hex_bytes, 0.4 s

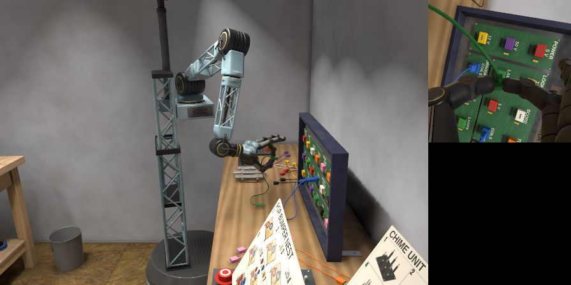R 259 530 1535, 92 30 27, 26 -95 19, 7, tips 0 -18 158, 30 97 176, 0 12 160, -30 95 176. Base. Camera 753, -1 28 96, 100 5 0

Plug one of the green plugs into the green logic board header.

7647AD9EC4FCC2B84BFFF800800800800800800800800800800800800800800800
